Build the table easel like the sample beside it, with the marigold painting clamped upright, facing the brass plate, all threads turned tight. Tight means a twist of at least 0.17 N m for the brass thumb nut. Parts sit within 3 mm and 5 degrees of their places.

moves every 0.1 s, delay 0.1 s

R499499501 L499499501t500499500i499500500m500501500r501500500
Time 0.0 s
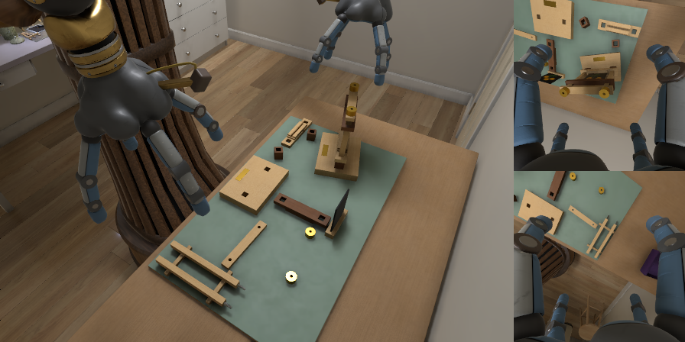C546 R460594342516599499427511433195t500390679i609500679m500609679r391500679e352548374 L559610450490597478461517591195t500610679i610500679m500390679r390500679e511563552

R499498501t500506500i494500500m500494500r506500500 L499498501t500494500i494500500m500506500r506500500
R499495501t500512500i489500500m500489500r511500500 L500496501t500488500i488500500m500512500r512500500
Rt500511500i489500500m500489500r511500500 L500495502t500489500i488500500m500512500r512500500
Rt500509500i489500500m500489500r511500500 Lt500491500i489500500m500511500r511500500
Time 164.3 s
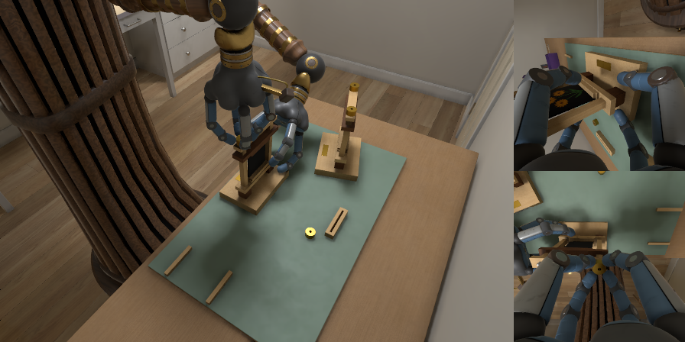C546 R489622394500600500402500480027t500476677i523498678m501523678r478501678e404553453 L503661417455557432463558573089t500554678i554500678m500446679r446500678e467568523

Rt500499501i503501501m499502501r497499501
Ri502501500m499502501
Rt500499501 Lt500508502r485509502
Ri500501500
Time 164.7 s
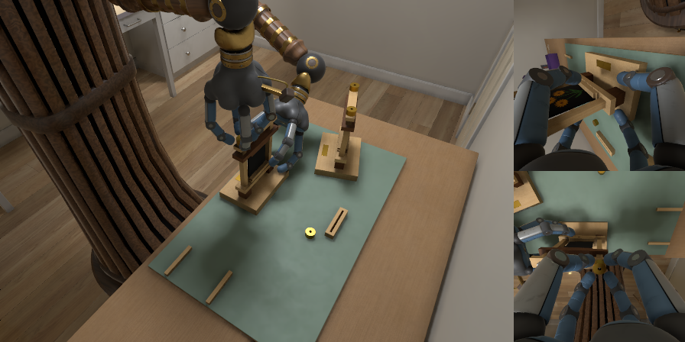C546 R489622394500600500402500480031t500475678i526499679m501525678r475500679e404553453 L503661417454557432464557573089t500554679i554500678m500446679r446500679e467568523

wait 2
R499494500
R499489499t500497500i503500500m499503500r497500500 Lt500508501
R501485498500498500500
R505484495499494500500r497500500 Lr484509502
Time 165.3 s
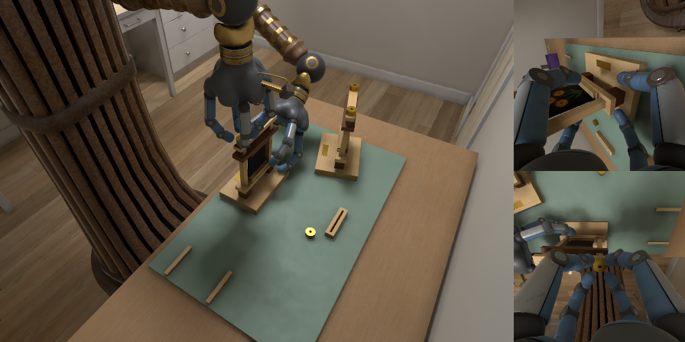C546 R489619394500600500402500479033t500473679i527500679m500526678r474500679e404553453 L503661417454557432464558573089t500554679i554500678m500446679r446500679e467568523

R511488490497487499500
R516494486496480499500
R519498484495477499500
R520500484495475499500
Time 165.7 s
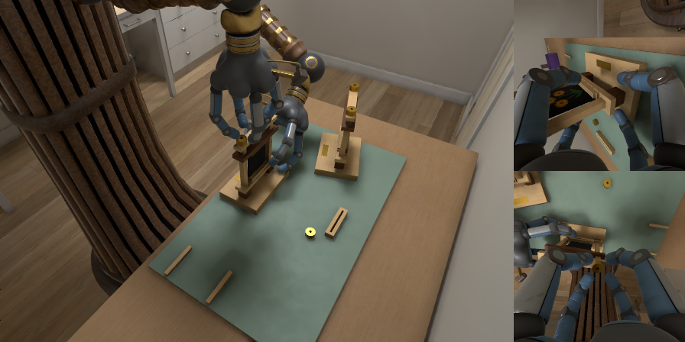C546 R495614390501600495410499457036t500472679i528500679m500528678r472500679e406559444 L503661417455557432463558573089t500554679i554500678m500446679r446500679e467568523

R520502484495474498500
R520503484495475498500e500516467
R519505485495475498500e498515466 Lr483508502
R517509486495475498500e496514468
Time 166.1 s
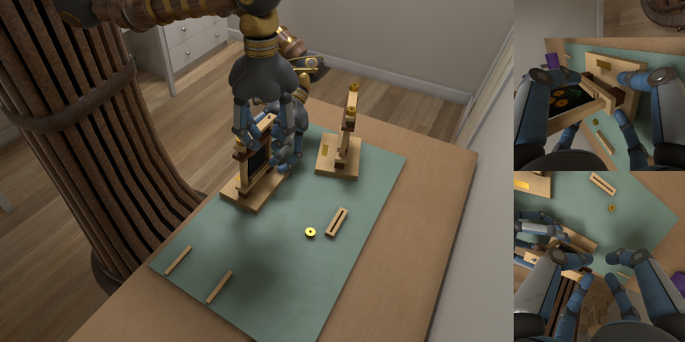C546 R505615383505599488433495426036t500472679i529500679m500528678r472500679e407566430 L503661417455558432463558573089t500554679i554500678m500446679r446500679e467568523

R515512487496475498500e494512469
R514515488496474498500e492511468
R513518490495474497500e489511467
R511521491495475497500e488511466
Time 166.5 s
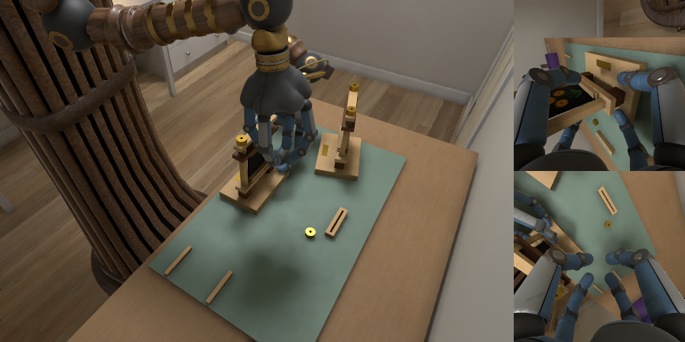C546 R512621378513598484466489406036t500472679i529500679m500528678r472500679e404571416 L503661417455557432463558573089t500554679i554500678m500446679r446500679e467568523

R510522491495475498500e488509465 Lr482509502
R510523491496474498500e490507463
R511524491496474498500e491505468
R511524490495475498500e495503482
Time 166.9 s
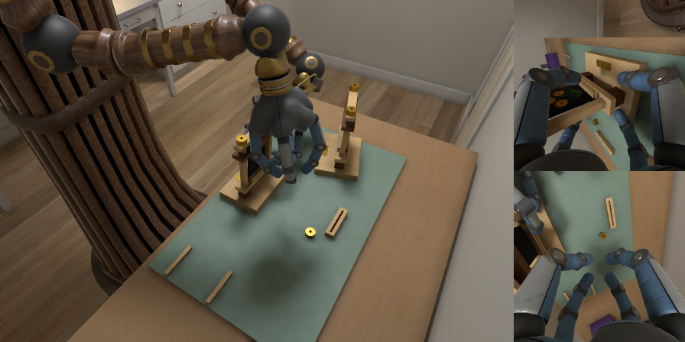C546 R517631374521596483504482402037t500472679i529500679m500528678r472500679e399574401 L503661417455558432463558573089t500554679i554500678m500446679r446500679e467568523

R511523491495475498500e498501494
R510523491496475498500e500500499
R511523491495475498500e501500494 Lr481508502
R511523491495475498500e501501487
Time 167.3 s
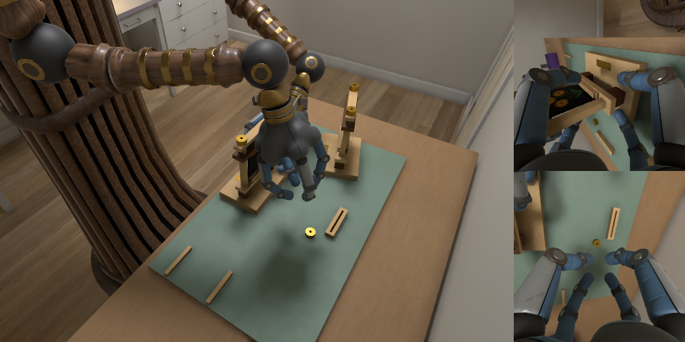C546 R522642370529595486541474412037t500472679i529500679m500528678r471500679e399574398 L503661417455558432463558573089t500554679i554500678m500446679r446500679e467568523

R510523491495475498500
R509522491496476498500
R508518493497480498500
R507513495497485498500
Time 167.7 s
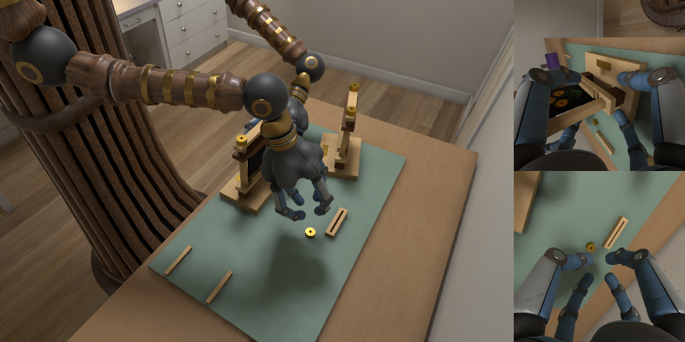C546 R527652367535593491569467435037t500472679i529500679m500528678r471500679e402574398 L503661417455558432463558573089t500554679i554500678m500446679r446500679e467568523

R504509496497490499500
R502505497499494499500
R501502499500497500500 Lr480509502
hold
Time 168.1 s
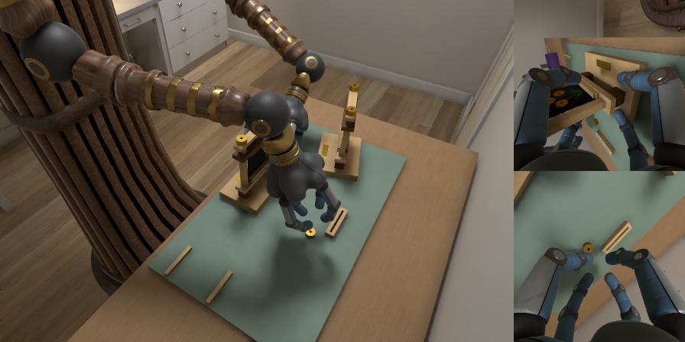C546 R529656365538592493577465446037t500472679i529500679m500528678r471500679e404573399 L503661417455557432463558573089t500554679i554500678m500446679r446500679e467568523

hold
hold
R498503500500500502500
R499506499501500505500
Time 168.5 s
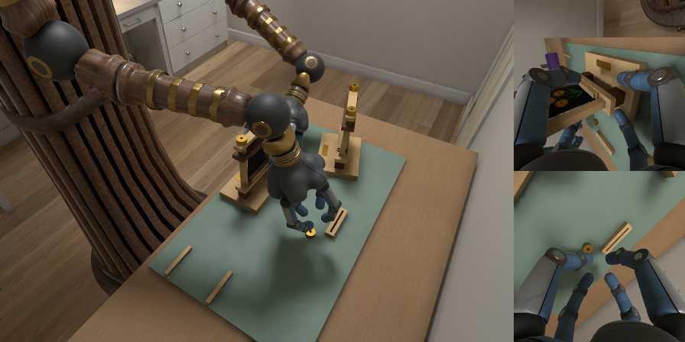C546 R529656365537593493577465447037t500472679i529500679m500528678r471500679e406573401 L503661417455558432463558573089t500554679i554500678m500446679r446500679e467568523

R501507500501501507500 L499506500
R501507499501501508500e539485531
R501507500501500508500e544480537 Lr479508501
R500504502501500505500e535482531
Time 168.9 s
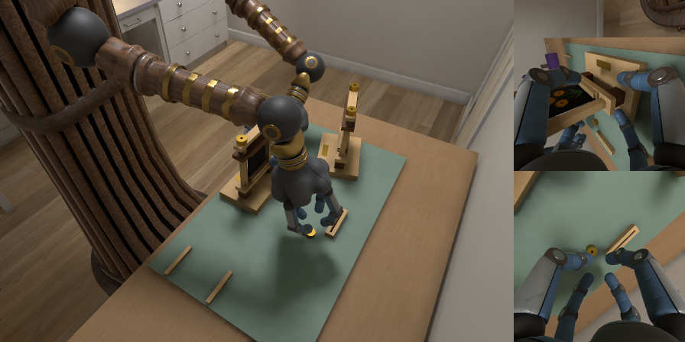C546 R529659365527596495580475446037t500472679i529500679m500528678r471500679e421567414 L503661417455558432463558573089t500554679i554500678m500446679r446500679e467568523

Re519489518
R498500500499500501500
hold
Lr479508502
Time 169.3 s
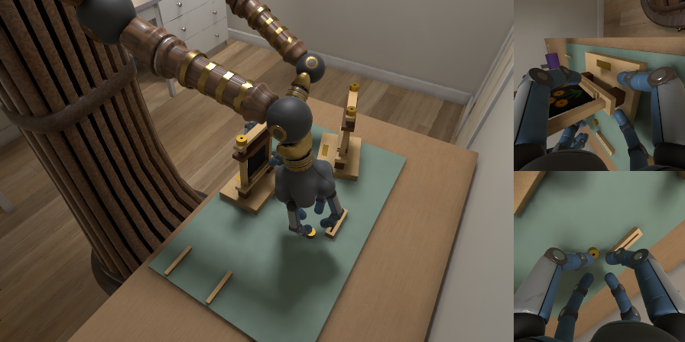C546 R529660366524597496581478446037t500472679i529500679m500528678r471500679e425564418 L503661417454557432463558573089t500554678i554500678m500446679r446500678e467568523

hold
Lr478508502
hold
hold
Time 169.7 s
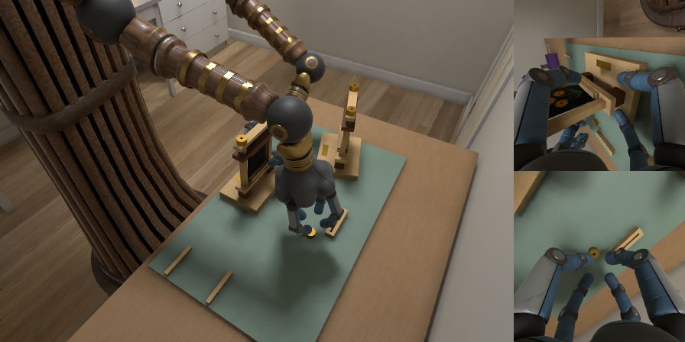C546 R529660366524597495581478446037t500472679i529500679m500528678r471500679e425564418 L503661417455557432464558573089t500554678i554500678m500446679r446500678e467568523

R497500499
R495501499500501500500e495504496
R494502499e491506494
R493502498e489506493
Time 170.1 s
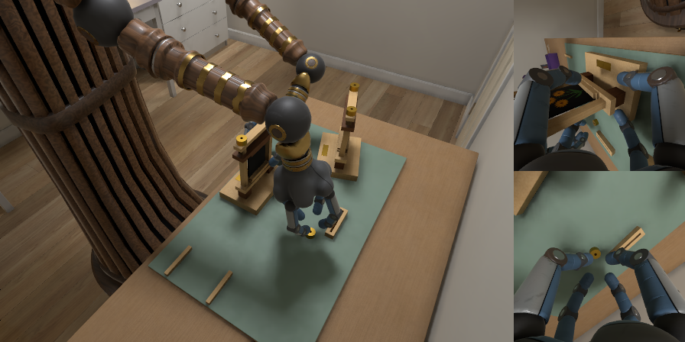C546 R528661365524597495581477445037t500472679i529500679m500528678r471500679e422566417 L503661417455557432464558573089t500554678i554500678m500446679r446500678e467568523

R492502499499501499500e486506491
R491502498e483507489
R491502498499501499500e482508487
R491501498499501499500e481509484
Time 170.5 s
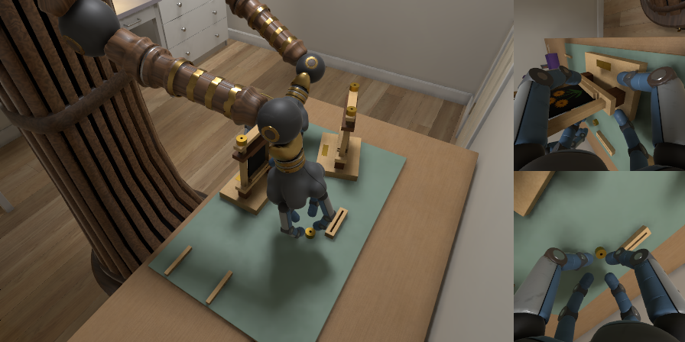C546 R524661365525597493579476444037t500472679i529500679m500528678r471500679e415569412 L503661417455557432464558573089t500554678i554500678m500446679r446500678e467568523

R491500498499501498500e480508482 Lr477508503
R492499497499501498500e480508479
R493498496500501498500e481507476
R494497497500500498500e481506474
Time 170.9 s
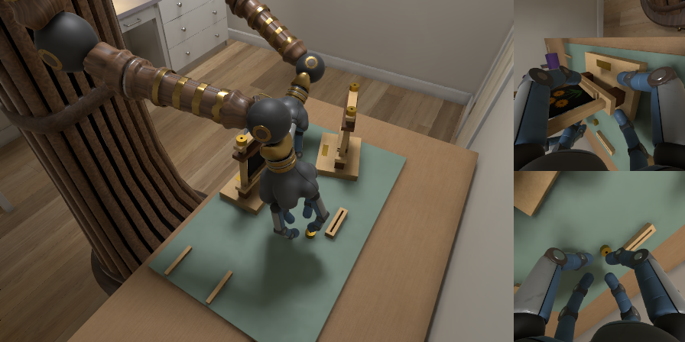C546 R521661364527596490578472443037t500472679i529500679m500528678r471500679e406573403 L503661417455558432463558573089t500554679i554500678m500446679r446500679e466568523

R495495498500500498500e482505472
R496494498500500498500e483504471
R498493499500500497500 Lr476508502
R500491500500499497500
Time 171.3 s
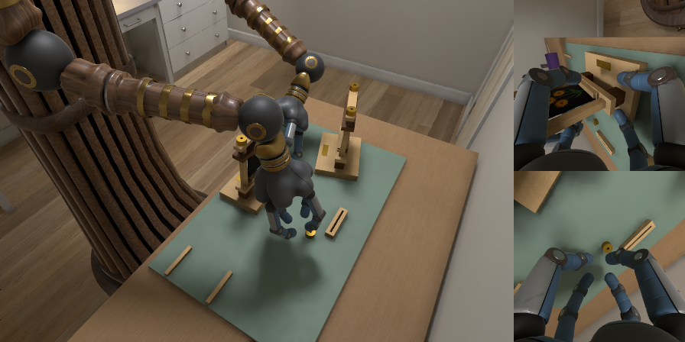C546 R520658363530595489576469443037t500472679i529500679m500528678r471500679e398575388 L503661417455558432463558573089t500554679i554500678m500446679r446500679e466568523

R501490500500499498500e491500471
R501490501501499498500e493498471
R502489503501499497500e494497469
R503489503501499497500e496496469
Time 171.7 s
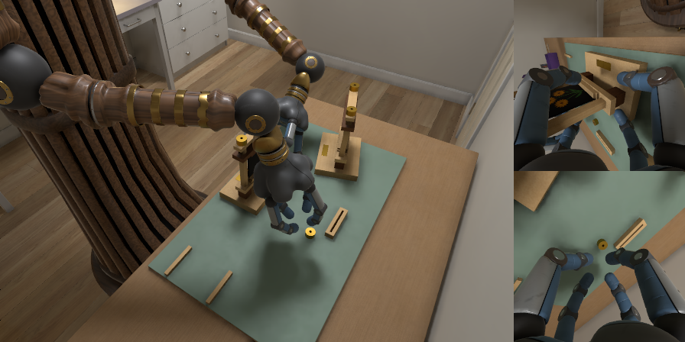C546 R522654364534593490576466444037t500472679i529500679m500528678r471500679e395574375 L503661417455558432463558573089t500554679i554500678m500446679r446500679e466568523

R503490504e500496471
R504489505501499499500e502495473
R504490505502498498500e502494475
R503491505e502494478 Lr475508501
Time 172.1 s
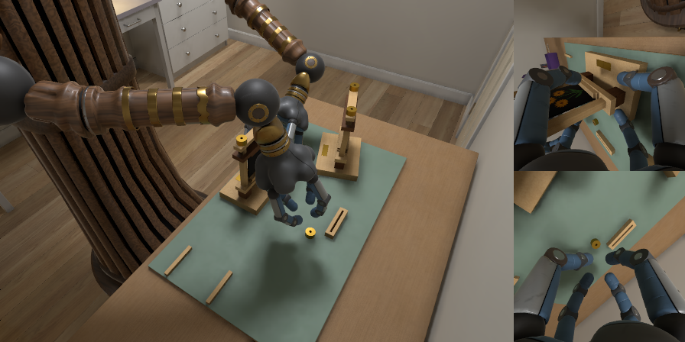C546 R524649366536593492576465445037t500472679i529500679m500528678r471500679e395572363 L503661417455558432463558573089t500554679i554500678m500446679r446500679e466568523

R502492504501499499500e503495481
R502493504501499499500e504496484
R502494504e503496487
R501496502e503497491
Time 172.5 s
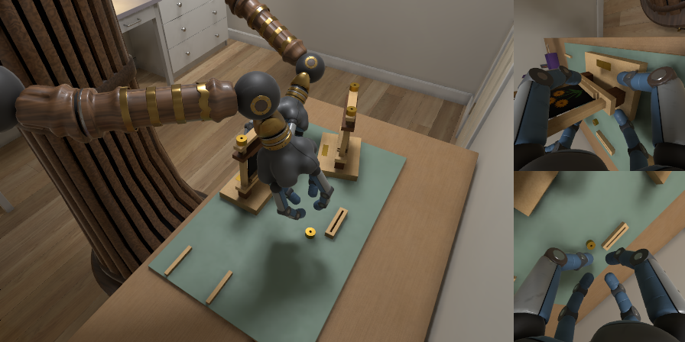C546 R525646368538592493576465446037t500472679i529500679m500528678r471500679e396570356 L503661417455558432464558573089t500554679i554500678m500446679r446500679e467568523

R500498502e502498495
hold
R500499500
hold
R499500500500499500500 Lr474508501
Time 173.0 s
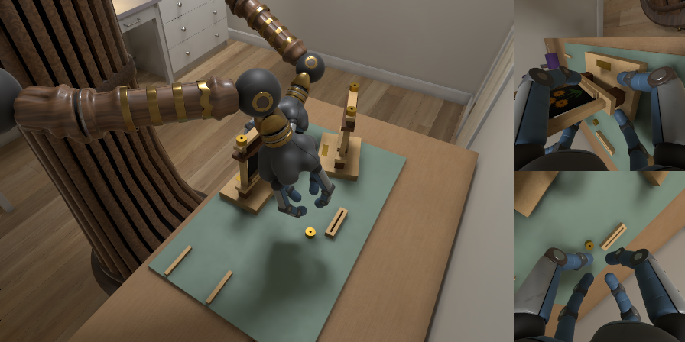C546 R525646368538592493576465446037t500472679i529500679m500528678r471500679e397569354 L503661417455558432464558573089t500554678i554500678m500446679r446500679e467568523

R499500500
R500502499500500501500
R502506499501500503500 Lr474508502
R503511498501500506500e516500506
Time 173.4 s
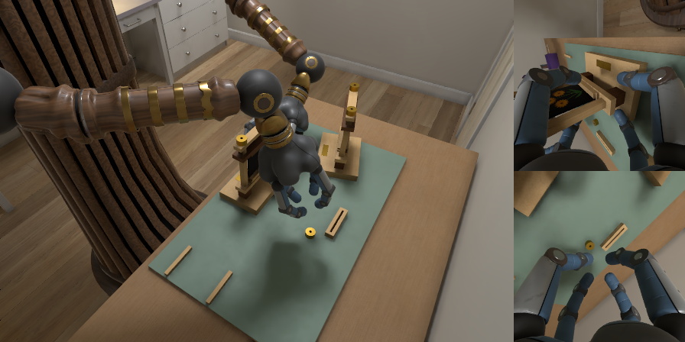C546 R525647368536593494578467446037t500472679i529500679m500528678r471500679e399569354 L503661417455558432464558573089t500554678i554500678m500446679r446500679e467568523

R503516498502500508500e523498504
R503519498502500510500e529492490
R504520497502500510500e537485477
R505520496502500511500e540483479
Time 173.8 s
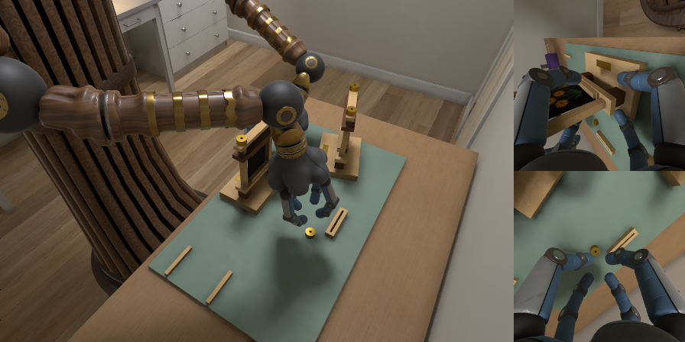C546 R527655367522598496581480445037t500472679i529500679m500528678r471500679e411566351 L503661417455558432464558573089t500554678i554500678m500446679r446500679e467568523

R506521495502500511500e543483488
R506524497502500512500e545483495
R505523498502500511500e543483500
R504520499502500507500 Lr473507502
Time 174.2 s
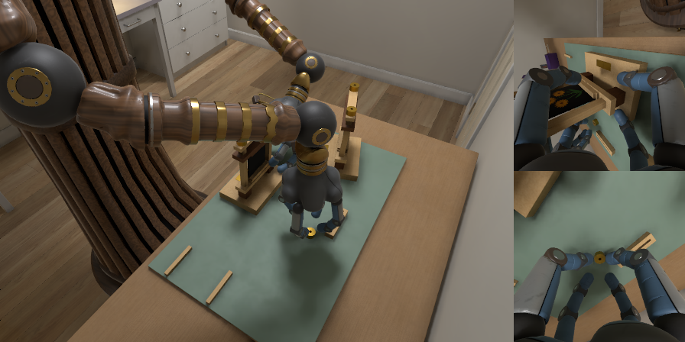C546 R529666366504600499583496445037t500472679i529500679m500528678r471500679e431558349 L503661417455558432464558573089t500554679i554500678m500446679r446500679e466568523

R502516498501500504500
R499514499
R499510499
R498507500
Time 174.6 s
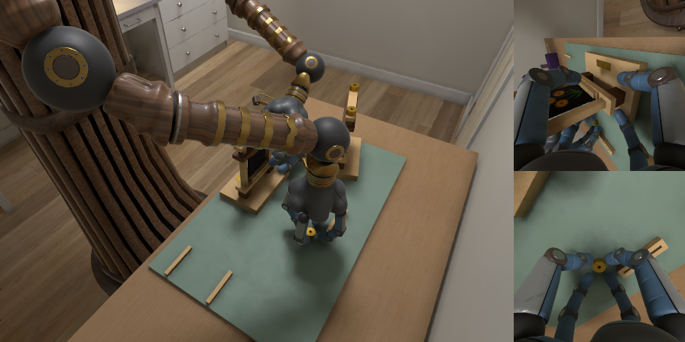C546 R529673366500600499584500445037t500472679i529500679m500528678r471500679e437556351 L503661417455558432464558573089t500554678i554500678m500446679r446500679e466568523

R499503500
hold
hold
Rt500504500i495501500m500496500r505500500
hold
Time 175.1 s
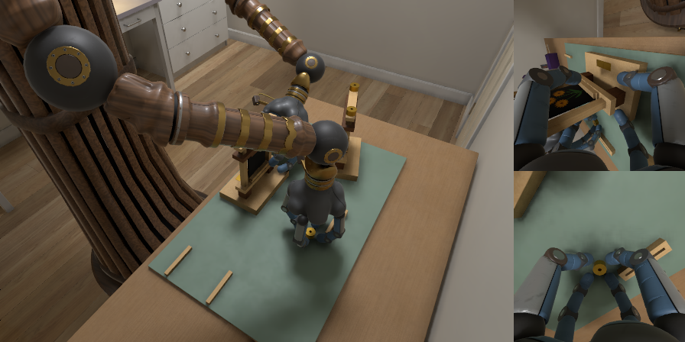C546 R529673366500600500584500445035t500473679i528500679m500527678r472500679e437556351 L503661417455558432464558573089t500554678i554500678m500446679r446500679e466568523

Rt500504500i495500500m500496500r505500500
Rt500504500i494500500m500496500r505500500 Lr472507502
Rt500504500i494500500m500496500r505500500
Rt500504500i494500499m500496500r505500500
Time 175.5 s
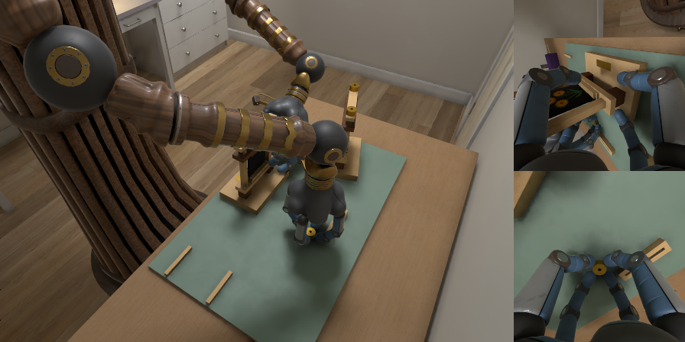C546 R529673366500600500584500445025t500478679i522500680m500522679r478500679e437556351 L503661417455558432464558573089t500554678i554500678m500446679r446500679e466568523

Rt500504500i493500499m500495500r505500500
Rt500499500i498500499m500495500r501500499
Rt500503498i493500496m500495497r506500496
Rt500507496i488500493m500491494r511500493
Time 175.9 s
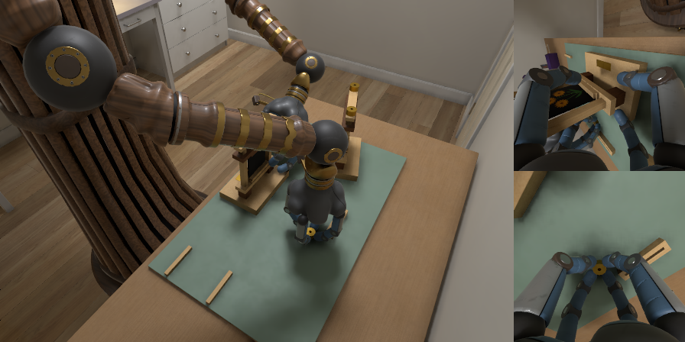C546 R529673366500600500584500445021t500479679i520500680m500520679r480500679e437556351 L503661417455558432464558573089t500554678i554500678m500446679r446500679e466568523

Rt500511494i484500491m500487491r516500491
Rt500510495m500487493r515500492
hold
hold
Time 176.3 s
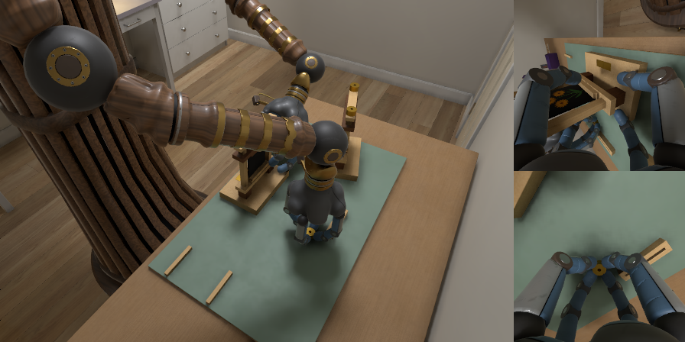C546 R529673366500600499584500445019t500481678i519500679m500519678r481500678e437556351 L503661417455558432464558573089t500554678i554500678m500446679r446500679e466568523

hold
hold
R500500500
Lr471507502
R500500500
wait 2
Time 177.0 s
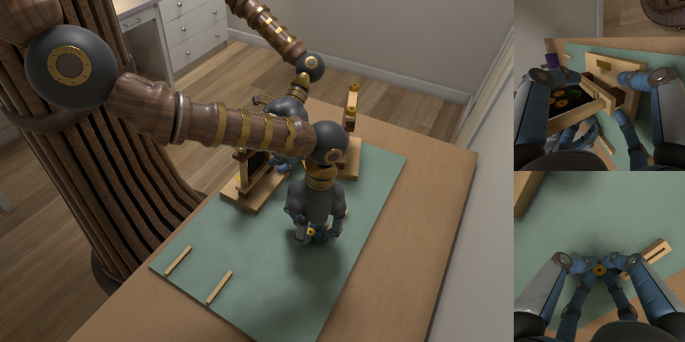C546 R529673366500600499584500445019t500481678i519500679m500519678r481500678e437556351 L503661417455558432464558573089t500554678i554500678m500446679r446500679e466568523

R500494500
R499487501500499500500
R497479504501492500500
R495472510501484500500e490499488
